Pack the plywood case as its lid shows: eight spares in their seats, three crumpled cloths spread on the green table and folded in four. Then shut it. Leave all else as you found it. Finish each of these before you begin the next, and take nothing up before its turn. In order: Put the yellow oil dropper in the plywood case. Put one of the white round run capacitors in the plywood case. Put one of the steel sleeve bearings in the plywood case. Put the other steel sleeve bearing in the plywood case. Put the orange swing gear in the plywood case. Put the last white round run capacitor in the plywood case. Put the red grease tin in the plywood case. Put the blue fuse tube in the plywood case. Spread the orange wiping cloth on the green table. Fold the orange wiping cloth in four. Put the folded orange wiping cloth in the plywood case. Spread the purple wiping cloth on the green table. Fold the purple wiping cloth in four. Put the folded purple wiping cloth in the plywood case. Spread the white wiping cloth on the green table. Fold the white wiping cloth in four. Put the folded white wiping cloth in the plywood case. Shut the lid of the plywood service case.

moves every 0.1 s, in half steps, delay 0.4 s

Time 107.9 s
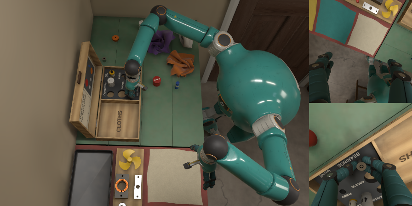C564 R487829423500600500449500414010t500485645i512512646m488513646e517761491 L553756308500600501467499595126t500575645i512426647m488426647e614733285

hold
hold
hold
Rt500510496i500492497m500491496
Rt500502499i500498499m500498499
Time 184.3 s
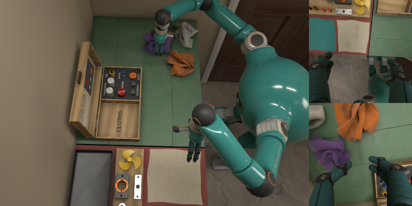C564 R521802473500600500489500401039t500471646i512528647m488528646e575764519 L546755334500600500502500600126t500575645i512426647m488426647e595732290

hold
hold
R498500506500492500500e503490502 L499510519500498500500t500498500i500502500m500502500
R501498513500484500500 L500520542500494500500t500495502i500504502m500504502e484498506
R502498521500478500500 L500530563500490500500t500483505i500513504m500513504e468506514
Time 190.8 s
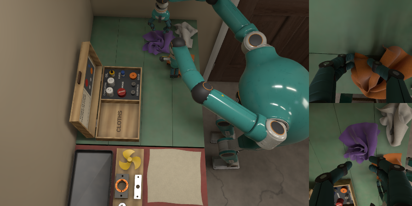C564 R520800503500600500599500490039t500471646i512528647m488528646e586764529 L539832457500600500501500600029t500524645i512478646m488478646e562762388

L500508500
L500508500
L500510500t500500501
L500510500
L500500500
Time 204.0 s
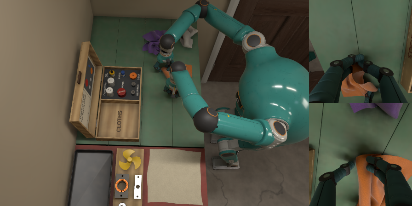C564 R527833462500600500593500538026t500478646i512521646m488521647e574779520 L536821416500600500402500519000t500502642i512500643m488493645e558740348

R500508500
R500500500t500500499
Ri500500501
hold
hold
hold
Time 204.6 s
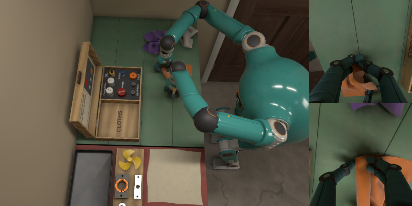C564 R528834462500600500593500538026t500478646i512521646m488521646e574780520 L536821416500600500402500519000t500502642i512500643m488493645e558740348

hold
Ri500501500
R499502502
R499504502
hold
R500504500t500501500i500499500m500499500
Rt500508497i500493498m500493498
Rt500502500i500498500m500498500
Rt500509497i500493498m500493498
R500504500t500514495i500489497m500489496
Rt500512496i500491497m500490497
Rt500504499i500496499m500495499
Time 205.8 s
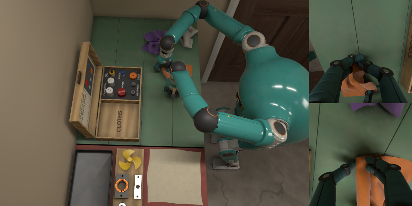C564 R528835462500600500593500538018t500482644i512517645m488517646e574780520 L536821416500600500402500519000t500502642i512500643m488493645e558740348

Rt500499501i500500501m500500501
R498502499t500497502i500501502m500502502
R498504499t500496502i500502502m500503502
Rt500496502m500503502
Ri500503502m500503502
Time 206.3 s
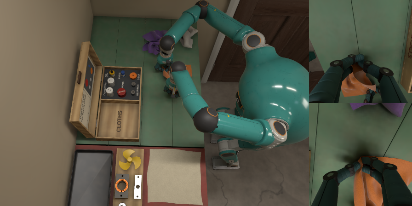C564 R528835462500600500593500538002t500491641i512510643m488509643e574780521 L536821416500600500402500519000t500502642i512500643m488493645e558740348

Rm500503502
Rt500497501i500504502m500505502
Rt500496502i500506502m500507502
R502504501t500495501
Ri500507502m500508502
Rt500496501i500507502m500507502
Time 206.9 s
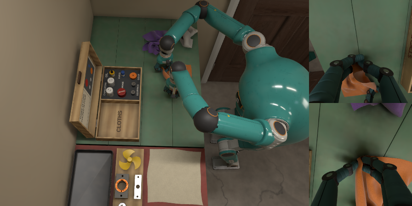C564 R527835462500600500593500538008t500486644i512511645m488510645e574780520 L536821416500600500402500519000t500502642i512500643m488493645e558740348

Rt500499501i500505502m500505502
Rt500503499i500500501m500500501
Rt500509497i500494499m500495499
R502504501t500514494i500490497m500491497
R500504500t500519491i500485494m500485494
Rt500514493
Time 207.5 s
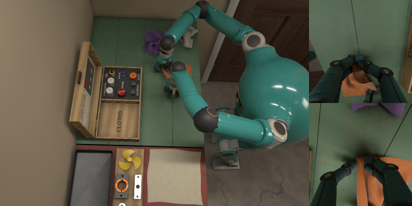C564 R527835462500600500593500538017t500481646i512515646m488516646e574780520 L536821416500600500402500519000t500502642i512500643m488493645e558740348

R500502500t500511495i500490496
R500502500t500509496i500492497m500492497
R500504500t500508497m500493498
Rt500507498i500493498m500494499
Rt500506498i500494498m500495499
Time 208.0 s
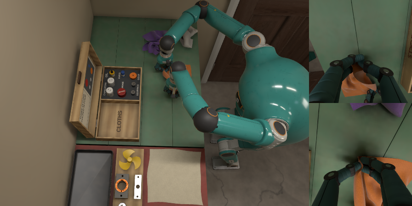C564 R527835462500600500593500538000t500493641i512507644m488507644e574780520 L536821416500600500402500519000t500502642i512500643m488493645e558740348

Rt500504499i500495499m500496499
Rt500507497i500493497m500494498
hold
R500504500t500513493i500488494m500489495
Rt500516492i500486494m500486494
Rt500522487i500481490m500481491
Rt500523485i500479489m500480490
Rt500523485
Rt500523485
Ri500479489m500479489
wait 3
R498490499500502500500 L500494497500498500500
R500474497500506500500 L499488492500494500500
R501458496500508500500t500523485i500479489 L498480489500492500500
R502448494500510500500 L498478486500492500500
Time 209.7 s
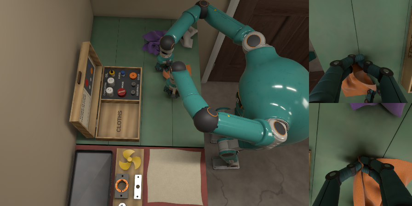C564 R528835462500600500593500538000t500494642i512507644m488507644e574780521 L536821416500600500402500519000t500502642i512500643m488493645e558740348

R500444493500510500500 L497472483500492500500
R500444490500510500500 L495468482500492500500
R500444486500510500500t500523485 L495464479500494500500
R503446482500510500500 L494462477500496500500
R503448478500508500500 L493458475
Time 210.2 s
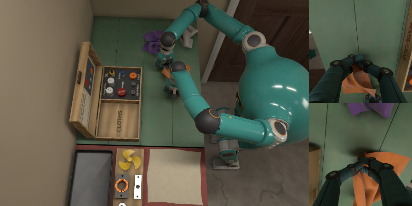C564 R528824461500600500595500531000t500495641i512506644m488505644e573776520 L536815412500600500401500513000t500502642i512500643m488493645e559737345

R502448477500508500500e487470481 L493456475500498500500
R503448478501508498500e490462483 L492454473500496500500
R503448478500508500500e493456483 L492454473e508488486
R503450478500508500500e495454482 L491454474498498499500e515482482
R503450478500510500500e497454480 L494456474498498499500e515482482
